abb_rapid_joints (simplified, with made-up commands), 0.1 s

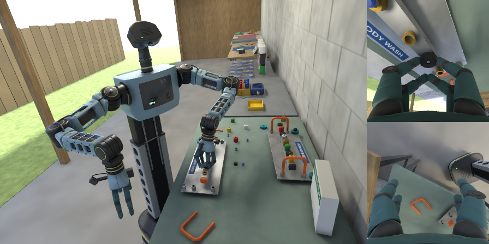R joints 52 74 -51 97 -99 93 44, 459 -417 1030, 0 1 -100, -91 42 0, 112, tips 18 -65 131, 19 65 131, -19 65 131, -19 -65 131. L joints 74 29 -98 101 -102 60 74, 422 1 927, 1 -31 -95, 100 2 0, 24, tips 18 20 130, 19 -19 130, -19 -5 126, -19 6 126. Torso joints 794. Base. Camera 1120 -601 1607, -73 54 -43, 63 76 -12
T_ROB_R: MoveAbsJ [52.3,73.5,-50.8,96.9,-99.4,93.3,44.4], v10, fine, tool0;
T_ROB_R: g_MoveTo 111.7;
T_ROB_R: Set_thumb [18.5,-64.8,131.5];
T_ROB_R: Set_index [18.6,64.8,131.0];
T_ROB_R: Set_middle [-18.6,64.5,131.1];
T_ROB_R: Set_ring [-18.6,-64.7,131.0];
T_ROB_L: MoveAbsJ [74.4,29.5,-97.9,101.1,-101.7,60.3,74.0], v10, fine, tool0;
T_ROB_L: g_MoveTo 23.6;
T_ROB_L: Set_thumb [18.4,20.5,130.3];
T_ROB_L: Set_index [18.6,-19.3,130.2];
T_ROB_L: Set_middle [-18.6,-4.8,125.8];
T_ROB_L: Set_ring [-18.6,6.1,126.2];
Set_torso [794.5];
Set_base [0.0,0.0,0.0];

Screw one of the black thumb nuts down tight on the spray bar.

T_ROB_R: MoveAbsJ [52.4,73.5,-50.8,96.8,-99.4,93.4,44.3], v10, fine, tool0;
T_ROB_R: Set_thumb [18.5,-64.1,131.0];
T_ROB_R: Set_index [18.6,64.2,131.0];
T_ROB_R: Set_middle [-18.6,64.6,130.7];
T_ROB_R: Set_ring [-18.6,-64.8,130.9];
T_ROB_L: MoveAbsJ [74.9,24.9,-97.1,92.0,-88.8,67.7,30.3], v400, fine, tool0;
T_ROB_L: g_MoveTo 9.0;
T_ROB_L: Set_thumb [18.4,0.4,123.0];
T_ROB_L: Set_index [18.6,8.9,117.0];
T_ROB_L: Set_middle [-18.6,7.8,119.0];
T_ROB_L: Set_ring [-18.6,-6.5,119.3];
